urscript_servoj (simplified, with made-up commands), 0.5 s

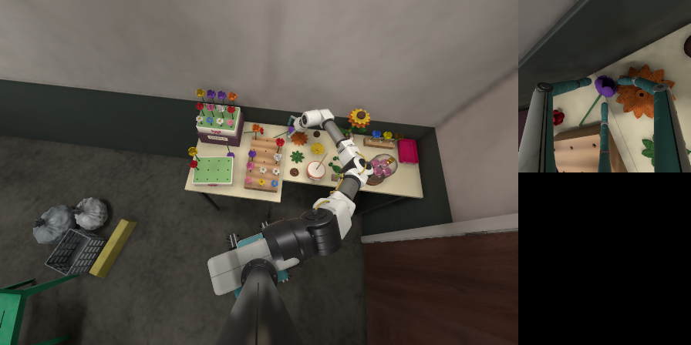R joints 36 55 -40 63 -111 55 -10, 647 -469 36, 40 6 -91, -91 -8 -40, 60, tips 0 -36 200, 32 18 200, -31 18 199. Torso joints 478. Base. Camera 30 -31 1177, 34 -12 -93, -34 -94 0
servoj([0.6263, 0.9512, -0.7061, 1.0930, -1.9366, 0.9558, -0.1677])
rq_move(168)
set_thumb([0.000, -0.036, 0.200])
set_index([0.032, 0.018, 0.200])
set_middle([-0.031, 0.018, 0.199])
set_torso([0.478])
set_base([0.000, 0.000, 0.0000])

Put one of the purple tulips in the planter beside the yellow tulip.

servoj([0.6269, 0.9418, -0.7083, 1.0792, -1.9412, 0.9464, -0.1718])
rq_move(180)
set_thumb([0.000, -0.031, 0.200])
set_index([0.027, 0.016, 0.200])
set_middle([-0.027, 0.016, 0.199])
